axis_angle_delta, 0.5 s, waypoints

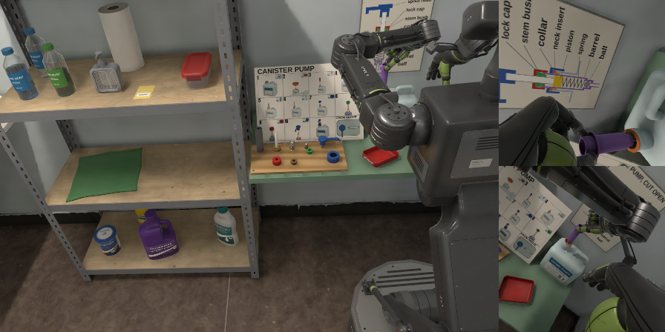R 281 2 1078, 0 0 -100, 100 0 0, 96, tips 15 -12 123, 21 106 124, 4 106 125, -13 107 122, -28 104 102. L 573 61 1008, 14 56 -82, -97 24 -1, 11, tips 16 -28 124, 16 -63 126, 7 -45 63, -10 -43 56, -22 -42 51. Base. Camera -793 560 1742, 76 3 -65, -4 -100 -9

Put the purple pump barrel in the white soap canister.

right position: 0.0 0.0 0.0; rotation: -0.29 -0.96 -0.01 0.1; thumb: 0.0 0.0 0.0
left position: 0.2 0.7 -1.3; rotation: -0.82 0.54 -0.19 4.0; gripper: 0.0; thumb: 0.2 -1.7 -0.5; index: 0.2 1.7 -0.5; middle: 0.0 0.0 0.0; ring: 0.0 0.1 0.0; little: 0.0 0.0 0.0
